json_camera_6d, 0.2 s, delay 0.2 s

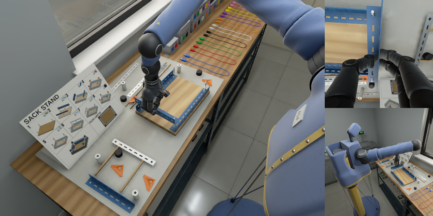R -41 2 1110, 2 64 77, -59 63 -51, 0, tips 0 -10 176, 15 9 177, -15 9 177. Base. Camera 987, -2 -64 -77
{"arm": {"position": [-0.041, 0.002, 1.110], "rotation": [0.808, 0.445, -0.386, -0.589, 0.629, -0.507], "gripper": 0.000, "thumb": [0.000, -0.010, 0.176], "index": [0.015, 0.009, 0.177], "middle": [-0.015, 0.009, 0.177]}, "base": [0.000, 0.000, 0.000]}

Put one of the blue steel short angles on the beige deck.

{"arm": {"position": [-0.040, 0.024, 1.137], "rotation": [0.808, 0.445, -0.386, -0.588, 0.630, -0.507], "gripper": 0.000, "thumb": [0.000, 0.018, 0.159], "index": [0.015, -0.014, 0.165], "middle": [-0.015, -0.012, 0.166]}, "base": [0.000, 0.000, 0.000]}
